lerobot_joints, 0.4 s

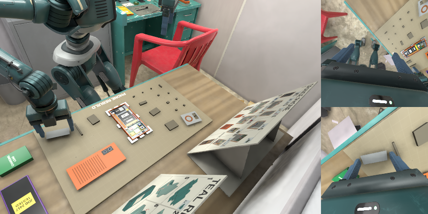R joints 62 126 -94 125 88 -59 -127, 159 -517 31, 0 0 -100, 81 59 0, 83. L joints 111 6 -86 83 -70 98 -101, 414 -48 273, 0 0 -100, 0 -100 0, 110. Torso joints 405. Base. Camera 543 -834 614, -9 69 -72, 96 25 12
{"right_j1.pos": 62.4, "right_j2.pos": 125.8, "right_j3.pos": -94.4, "right_j4.pos": 124.8, "right_j5.pos": 88.0, "right_j6.pos": -58.8, "right_j7.pos": -127.3, "right_grip.pos": 76, "left_j1.pos": 111.1, "left_j2.pos": 5.6, "left_j3.pos": -86.4, "left_j4.pos": 82.6, "left_j5.pos": -69.8, "left_j6.pos": 98.0, "left_j7.pos": -100.9, "left_grip.pos": 100, "t1.pos": 404.6, "forward.pos": 0.0, "left.pos": 0.0, "turn_left.pos": 0.0}

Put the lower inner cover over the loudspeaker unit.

{"right_j1.pos": 62.2, "right_j2.pos": 125.2, "right_j3.pos": -95.4, "right_j4.pos": 124.3, "right_j5.pos": 87.5, "right_j6.pos": -57.8, "right_j7.pos": -126.7, "right_grip.pos": 76, "left_j1.pos": 111.1, "left_j2.pos": 5.6, "left_j3.pos": -86.4, "left_j4.pos": 82.6, "left_j5.pos": -69.8, "left_j6.pos": 98.0, "left_j7.pos": -100.9, "left_grip.pos": 100, "t1.pos": 404.6, "forward.pos": 0.0, "left.pos": 0.0, "turn_left.pos": 0.0}
